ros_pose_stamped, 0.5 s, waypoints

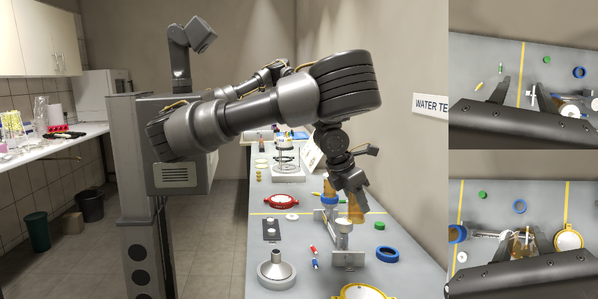R 536 -161 188, 41 11 -90, 24 -97 0, 41. L 587 177 223, 40 -6 -92, -16 -99 0, 52. Base. Camera 234 -935 541, -7 97 -23, 100 6 -6
right_pose: {position: {x: 0.5357, y: -0.1614, z: 0.1876}, orientation: {x: -0.968, y: -0.119, z: -0.218, w: 0.028}}
right_gripper: {position: 0.0410}
left_pose: {position: {x: 0.5871, y: 0.1772, z: 0.2227}, orientation: {x: 0.976, y: -0.077, z: 0.205, w: 0.015}}
left_gripper: {position: 0.0519}
base: {forward: 0.0000, left: 0.0000, turn_left: 0.000}

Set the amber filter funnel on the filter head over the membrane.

right_pose: {position: {x: 0.5005, y: -0.1134, z: 0.1806}, orientation: {x: -0.963, y: -0.159, z: -0.215, w: 0.036}}
right_gripper: {position: 0.0359}
left_pose: {position: {x: 0.5872, y: 0.1775, z: 0.2225}, orientation: {x: 0.976, y: -0.077, z: 0.205, w: 0.015}}
base: {forward: 0.0002, left: 0.0000, turn_left: 0.000}
